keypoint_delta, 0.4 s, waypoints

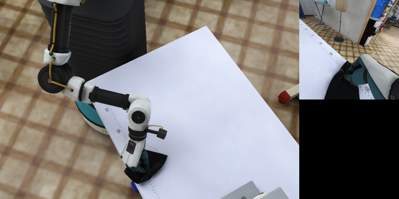R -45 1178 296, 32 92 -24, -61 0 -79, 0, tips 16 38 126, 17 51 125, 6 45 63, -10 43 56, -22 42 51. Camera 1193, -2 90 43, 100 2 0

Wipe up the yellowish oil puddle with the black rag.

R459501542499501501499501501t505544475i509461474m500500501r500500500l501499500
